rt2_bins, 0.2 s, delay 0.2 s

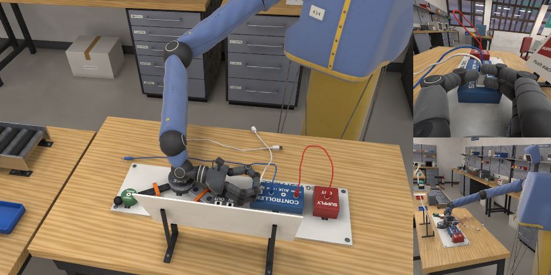R 780 143 69, -46 88 -10, 88 47 3, 5, tips 0 -17 160, 15 7 160, -15 14 160. Base. Camera 1453 566 1028, -53 -51 -68, -66 75 -5

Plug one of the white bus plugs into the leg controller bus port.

0 130 125 129 126 129 128 219 128 110 136 128 147 133 128 144 133 128 128 128
